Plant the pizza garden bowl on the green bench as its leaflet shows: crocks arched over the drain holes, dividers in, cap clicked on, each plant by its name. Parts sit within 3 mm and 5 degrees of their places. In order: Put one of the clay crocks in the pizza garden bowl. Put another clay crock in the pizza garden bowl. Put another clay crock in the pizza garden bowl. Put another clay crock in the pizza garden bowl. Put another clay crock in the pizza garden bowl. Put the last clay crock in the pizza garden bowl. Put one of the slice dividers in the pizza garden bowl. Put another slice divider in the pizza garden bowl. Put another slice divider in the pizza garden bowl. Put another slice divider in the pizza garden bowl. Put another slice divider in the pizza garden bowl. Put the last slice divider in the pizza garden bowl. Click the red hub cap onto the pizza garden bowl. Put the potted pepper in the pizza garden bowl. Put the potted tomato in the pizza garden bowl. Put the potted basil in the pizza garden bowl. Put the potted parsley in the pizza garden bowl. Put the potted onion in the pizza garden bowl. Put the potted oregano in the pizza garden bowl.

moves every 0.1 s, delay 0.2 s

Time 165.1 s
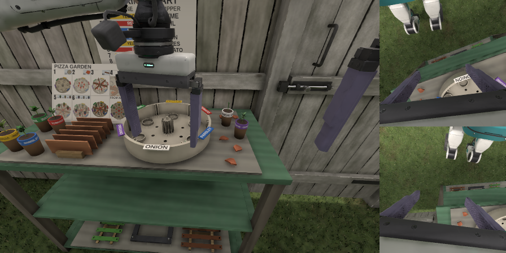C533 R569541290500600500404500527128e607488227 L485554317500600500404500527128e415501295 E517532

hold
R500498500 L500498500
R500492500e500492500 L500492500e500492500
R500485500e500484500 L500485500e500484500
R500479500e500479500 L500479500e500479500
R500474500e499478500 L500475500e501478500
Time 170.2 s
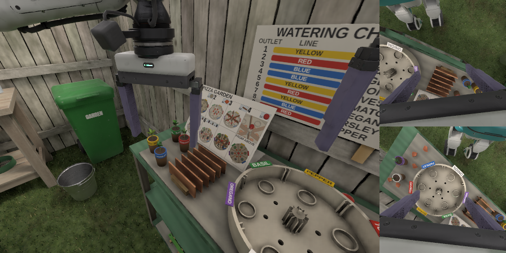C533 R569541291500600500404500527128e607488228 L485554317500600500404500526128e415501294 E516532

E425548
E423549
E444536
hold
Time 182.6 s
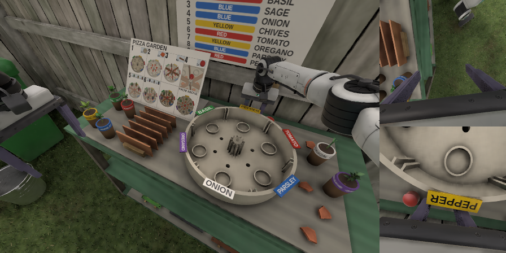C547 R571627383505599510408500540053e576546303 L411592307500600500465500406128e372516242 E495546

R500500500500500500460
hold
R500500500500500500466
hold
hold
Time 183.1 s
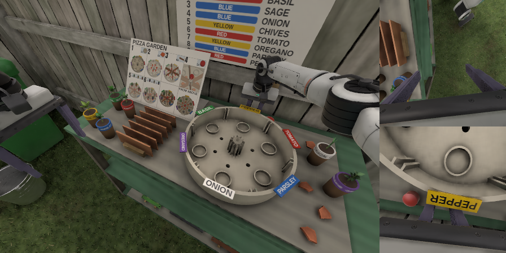C547 R571627383505599510408500540032e576546303 L411592307500600500465500406128e372516242 E495546

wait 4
R501486502502500499500
R502471505505500498500
R504458507507500497500e523469495 Le500499500
R504453507507500497500
R502456504505500498500
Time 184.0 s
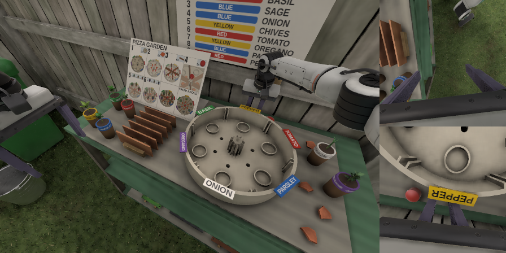C547 R571619385507599516408500540032e584537302 L411592307500600500465500406128e372516242 E495546

R500463499502500499500
R495471489500502500500
R488478478498504501500
R481487465496507502500
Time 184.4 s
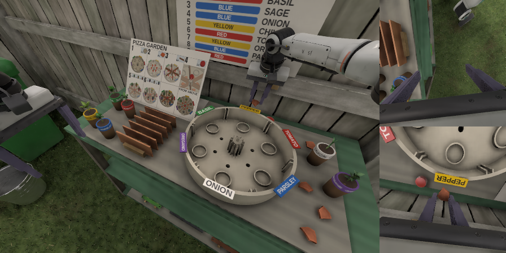C547 R572601386510597522409500540032e590527299 L411592307500600500465500406128e372516242 E495546

R476493456495508503500
R475498452495509503500
R474501452495509503500
R474503452495509502500e510492492
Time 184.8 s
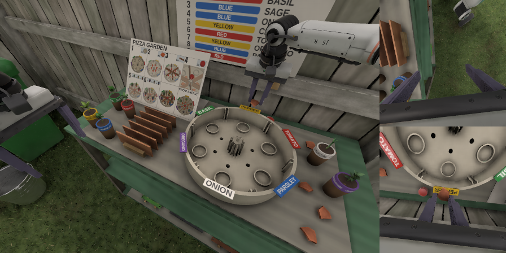C547 R562596367509598516414499551032e598522294 L411592307500600500465500406128e372516242 E495546

R474502452496509502500e508491493
R474502452497509502500
R474503452498510502500
R474504453498510501500
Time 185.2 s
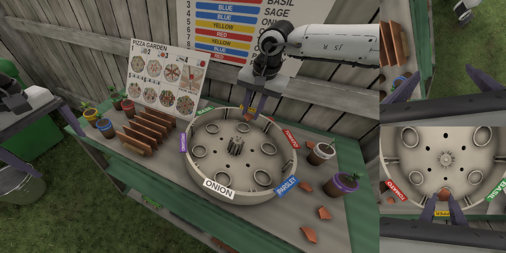C547 R551597346508599511422500562032e603519291 L411592307500600500465500406128e372516242 E495546

R474507455498509501500
R476516459499508500500
R481526465499507500500e490504507
R487535476499505501500e490509508
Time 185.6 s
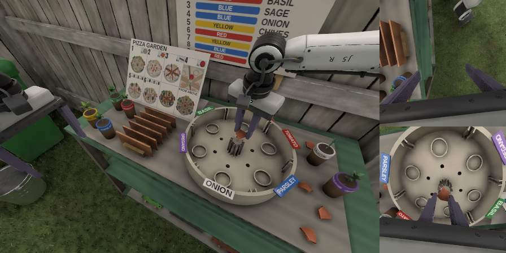C547 R540601326509599509431500573032e602518291 L411592307500600500465500406128e372516242 E495546

R491538485499503501500
R496534492
R498525497
R499513499
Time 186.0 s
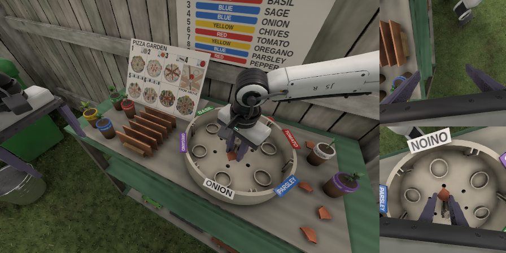C547 R536614318509599507435501576032e598523295 L411592307500600500465500406128e372516242 E495546

R500504500
hold
hold
R500504501500498500500
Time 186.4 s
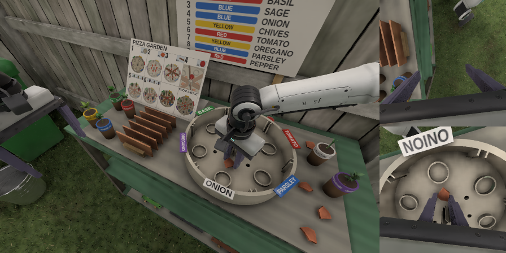C547 R536619318509599507435500576032e598525295 L411592307500600500465500406128e372516242 E495546

R500508501500495500500
R500509500
R500507500
R500504500
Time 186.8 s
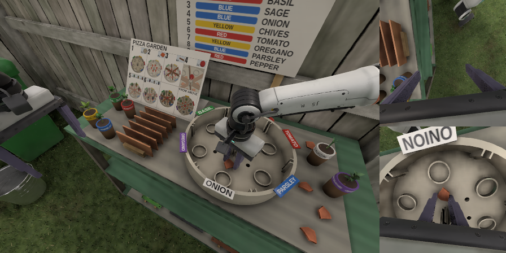C547 R536622318509599507432500573032e598527296 L411592307500600500465500406128e372516242 E495546

R500502500
hold
hold
R500500500500499500518
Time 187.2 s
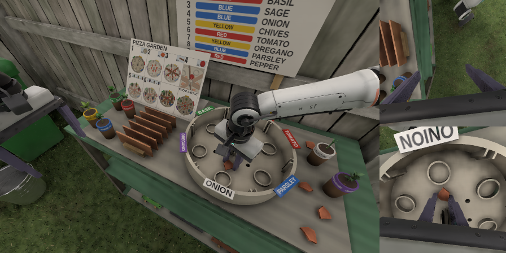C547 R536623318509599507432500573032e598527296 L411592307500600500465500406128e372516242 E495546

hold
R500500500500500500500
hold
hold
hold
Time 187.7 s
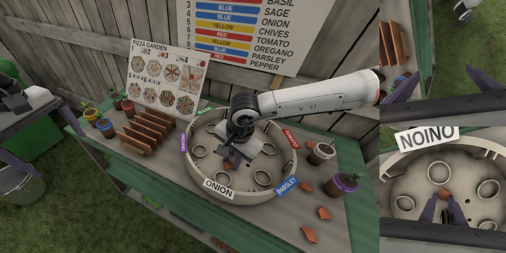C547 R536623318509599508432500573046e598527296 L411592307500600500465500406128e372516242 E495546

hold
hold
R500486500
R500471500
R501462501
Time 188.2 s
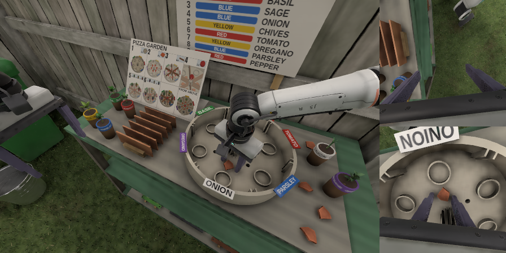C547 R536623318509599507432501573050e598526295 L411592306500600500465500406128e372516242 E495546

R505459501
R515462502e516481485
R527469504499501500500
R539477506499501501500
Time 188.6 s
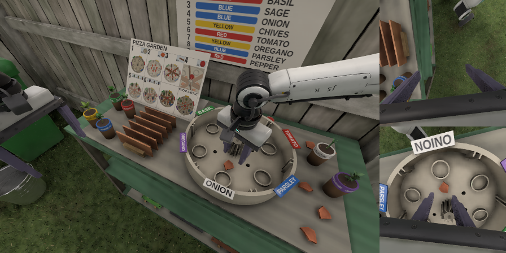C547 R538606319508599508432500573050e603518291 L411592307500600500465500406128e372516242 E495546

R547483508499501501500
R551489509499501501500
R551492509499501501500
R552494509499501500500e524507472
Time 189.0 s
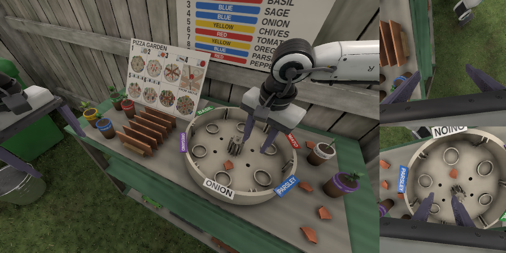C547 R558596323506600506433499574050e617519279 L411592307500600500465500406128e372516242 E495546

R552494509499501500500e520506474
R552494508499501501500e517508476
R552495508499501501500
R552495509499502500500
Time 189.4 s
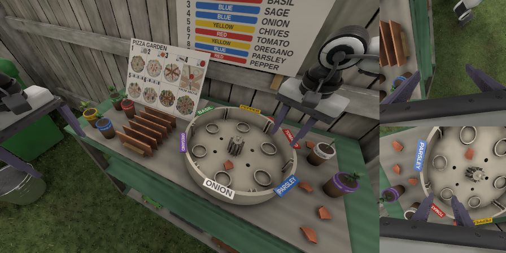C547 R581593327504600505434499575050e628523267 L411592307500600500465500406128e372516242 E495546

R552494509499502500500
R552495509499501500500
R552497508499501500500
R552499508499501500500
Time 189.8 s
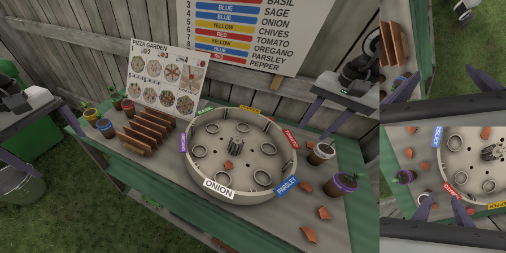C547 R604591331502600503435499576050e632527260 L411592307500600500465500406128e372516242 E495546

R552502509499501501500e500499499
R550508509
R547515509500501500500
R537524507
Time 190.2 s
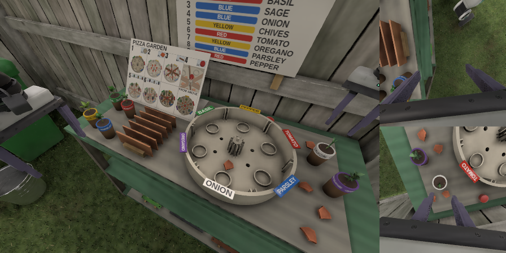C547 R627592335500600501436499577050e632527259 L411592306500600500465500406128e372516242 E495546

R526529505500501499500
R514529503
R505524502
R501513501
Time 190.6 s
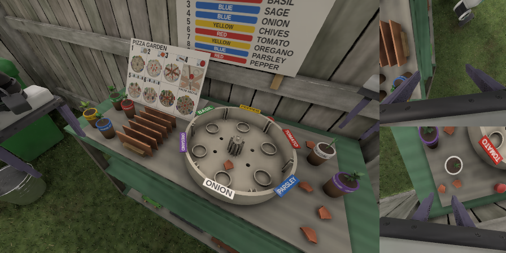C547 R639602337500600500437500578050e631530262 L411592307500600500465500406128e372516242 E495546

R500504500500500500500
hold
hold
R500510501
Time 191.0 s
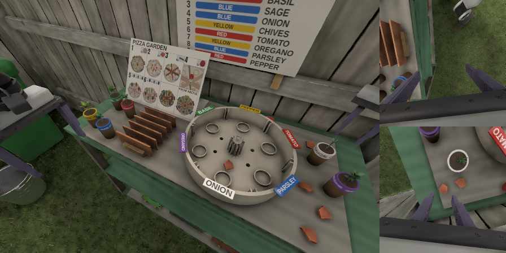C547 R639606337500600500437500578050e631531263 L411592307500600500465500406128e372516242 E495546

R500521500
R500529500
R500532500
R500530500
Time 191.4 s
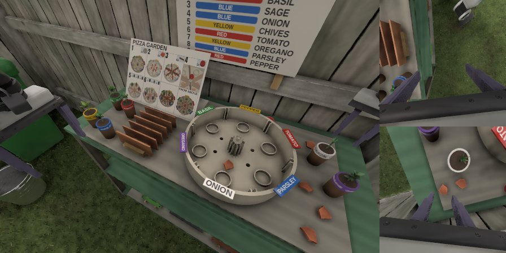C547 R639612337500600500437500578050e630533264 L411592307500600500465500406128e372516242 E495546

R500526500
R500520500501499500500
R500514500e498501503
R500507500
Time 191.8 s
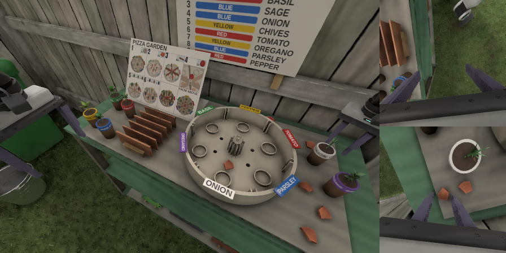C547 R639626337500600500437500577050e629536266 L411592307500600500465500406128e372516242 E495546

hold
hold
hold
R500500500500500500460
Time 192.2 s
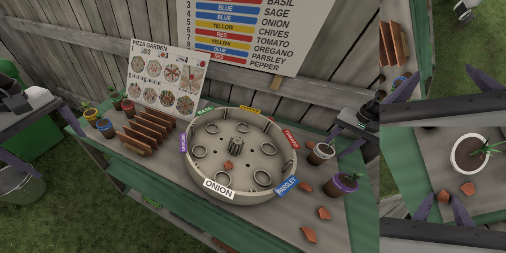C547 R639628337500600501436500577050e629536266 L411592307500600500465500406128e372516242 E495546

R500500500500500500460
R500500500500500500460
R500500500500500500460
R500500500500500500490
R500500500500500500490
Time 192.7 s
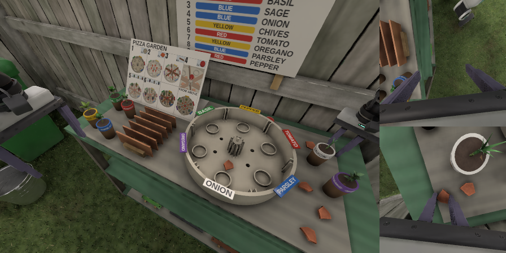C547 R639628337500600501436500577032e629536266 L411592307500600500465500406128e372516242 E495546

R500500500500500500490
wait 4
R500486500
R499471501
R498459501500501500500
R494453500500503500500
R487452501500507500500
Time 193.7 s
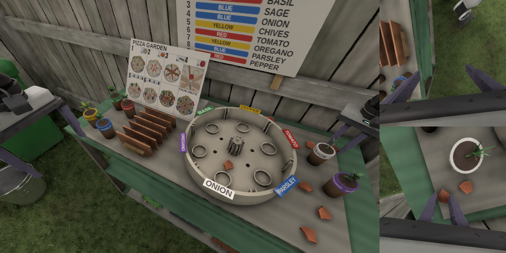C547 R639617337500600501437499578032e630533264 L411592307500600500465500406128e372516242 E495546

R480456502499511500500
R473464503499514500500
R468472504499517500500
R466480504500518501500e496489505
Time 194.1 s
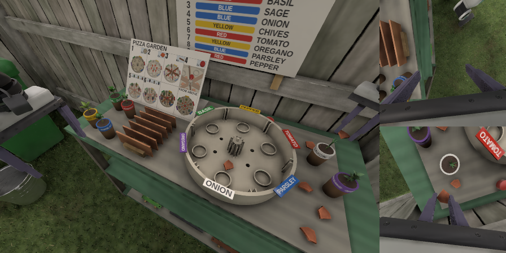C547 R632600338501600501447499585032e631529262 L411592307500600500465500406128e372516242 E495546

R466486503500518501500
R467490503500518501500
R467494504499518500500
R466496504500518500500
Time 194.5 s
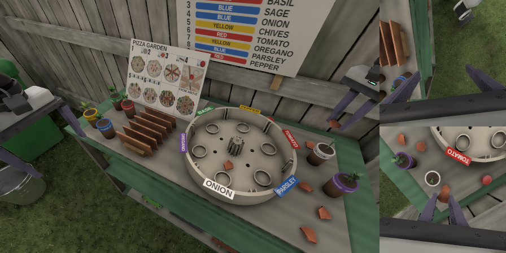C547 R618592339501600501472499596032e629525265 L411592307500600500465500406128e372516242 E495546

R465498504500518501500
R466500504500518501500
R467501504500518501500
R467502503500518500500e490491511
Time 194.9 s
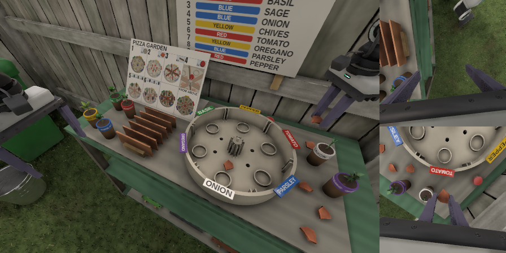C547 R601590341501600500503500600032e625523270 L411592307500600500465500406128e372516242 E495546

R466503503500518500500e489492512
R466504504500518500500e488495514
R467505504500518501500
R467505504500518501500
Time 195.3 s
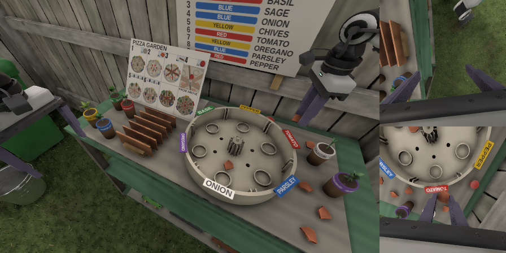C547 R588591342501600500526500596032e620520276 L411592307500600500465500406128e372516242 E495546

R466505504501518500500
R466505504501518500500
R467505503500519500500
R467506503500519501500
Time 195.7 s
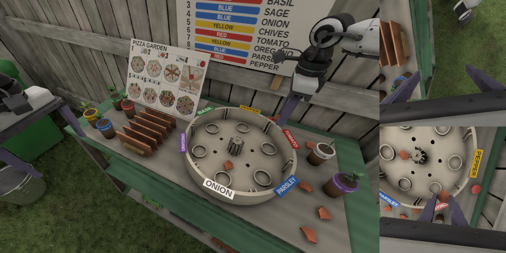C547 R571594343501600500554499584032e614519282 L411592307500600500465500406128e372516242 E495546

R466507504500518501500e480495515
R466508504500518500500
R467509504501518500500
R467512503501518500500
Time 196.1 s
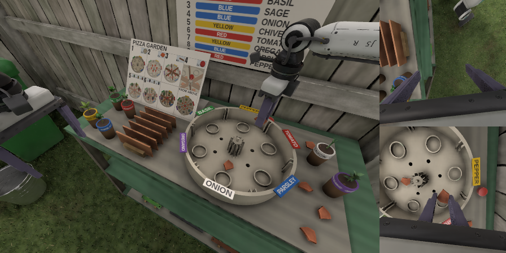C547 R558596345501600500573500568032e604517289 L411592306500600500465500406128e372516242 E495546

R467513504500518501500
R466518504500518501500
R467523504501517500500
R472529503500515500500
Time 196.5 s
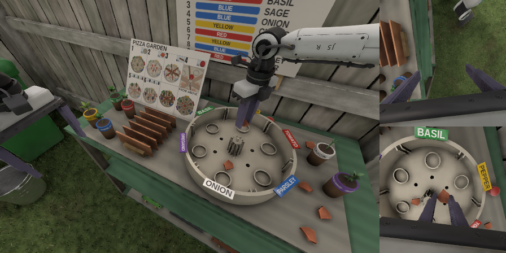C547 R544602346500600499589500545032e594519296 L411592307500600500465500406128e372516242 E495546

R479533503500512500500
R488531501501507501500
R495524500
R499513500
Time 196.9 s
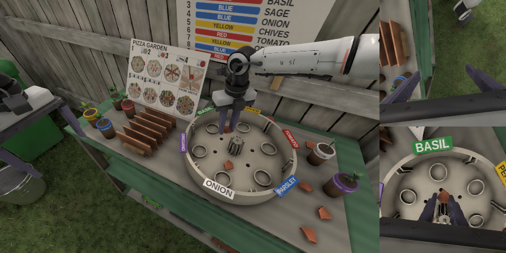C547 R533615347501600499597499526032e586525300 L411592306500600500465500406128e372516242 E495546

R500504500500500500500
hold
hold
hold
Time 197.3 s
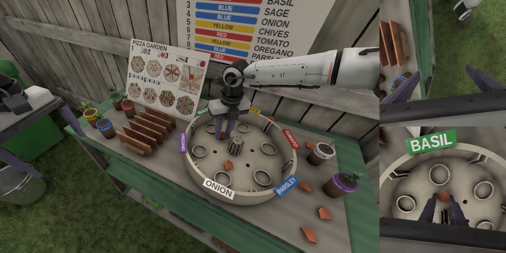C547 R532620347500600500597500525032e585527301 L411592307500600500465500406128e372516242 E495546

R500504500500501500500
R500509500500502500500
R500510500
R500508500
hold
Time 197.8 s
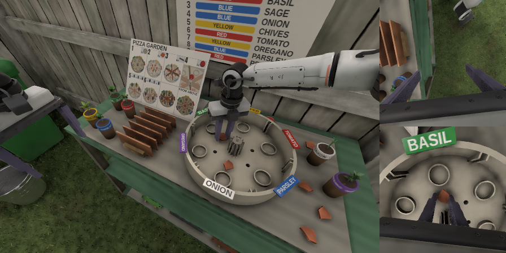C547 R532623347500600500597500523032e585528301 L411592306500600500465500406128e372516242 E495546

hold
hold
R500500500500500500517
hold
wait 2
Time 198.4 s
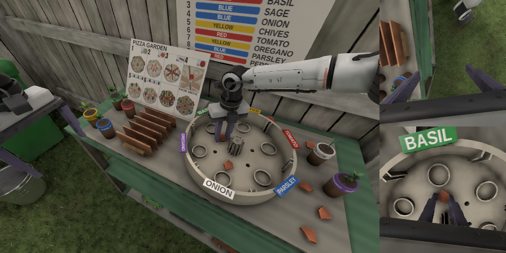C547 R532624347500600500597500523032e585529301 L411592307500600500465500406128e372516242 E495546

hold
hold
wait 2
R501487500500500500504e500490499
R503474500
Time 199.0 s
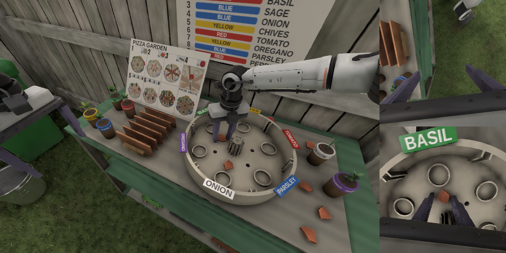C547 R532624347500600500597500523049e585529301 L411592307500600500465500406128e372516242 E495546

R511467500499499500500
R520467499499498500500
R532470498498497500500
R541476498498496499500
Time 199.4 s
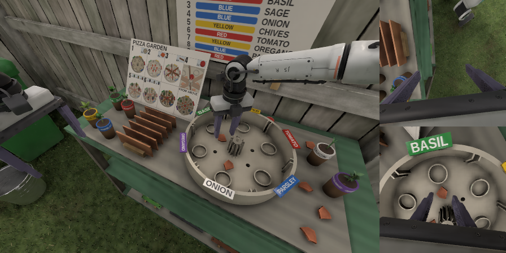C547 R535612347500600499597500524053e590522298 L411592307500600500465500406128e372516242 E495546

R546483497498495499500
R549488497497495499500
R550491497497495499500
R550494497498495499500e522499484
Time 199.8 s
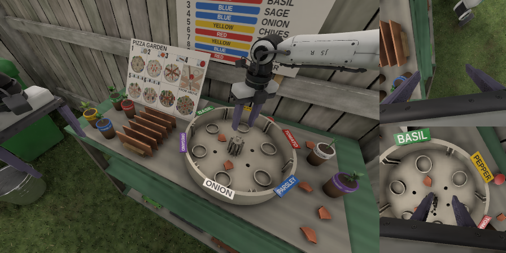C547 R553603346501600497595500530053e602520292 L411592307500600500465500406128e372516242 E495546

R551495498498495499500e520499484
R550495498498496499500
R550496497498496498500
R551497497498495498500
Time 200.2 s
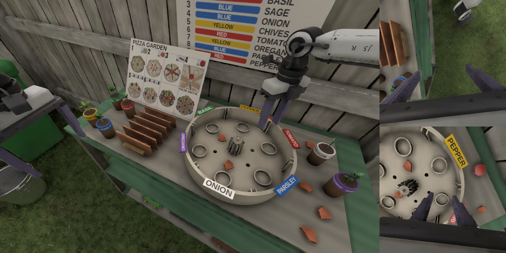C547 R578600345502600493592501538053e612520284 L411592307500600500465500406128e372516242 E495546

R550496497497495499500
R550497498498495499500
R550499498498495498500
R549502497498495498500
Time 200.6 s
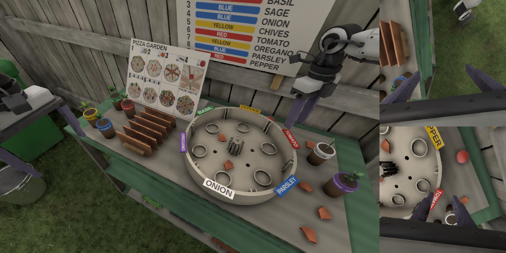C547 R598598345504599491590501544053e618522279 L411592307500600500465500406128e372516242 E495546

R543508498498496498500e503503497
R535514498499497499500
R521517499499498499500
R510518499
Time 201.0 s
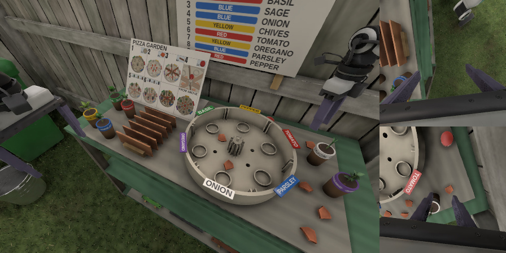C547 R618600344506599488587500550053e620524277 L411592307500600500465500406128e372516242 E495546

R503511501
hold
R500500500
hold
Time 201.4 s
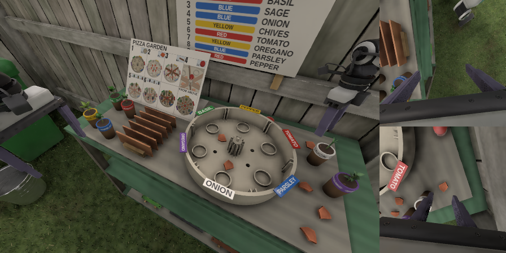C547 R622606344507599487586500551053e620526278 L411592306500600500465500406128e372516242 E495546

hold
hold
R499510500
R499520500
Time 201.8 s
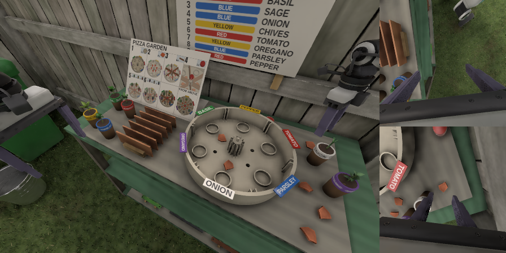C547 R622607344507599488586500551053e620526278 L411592307500600500465500406128e372516242 E495546

R500529500
R500532501501499500500
R500531500
R500526500
